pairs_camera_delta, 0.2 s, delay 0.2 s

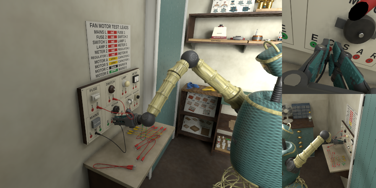R -158 173 1091, -86 10 50, 45 -30 84, 11. Base. Camera 1500, 2 -94 -34

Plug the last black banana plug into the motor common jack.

position x=-3 y=+0 z=+1 rotation rx=+1.9 ry=-1.4 rz=+3.7 grip=-11 | base forward=+0 left=+0 turn_left=+0.0
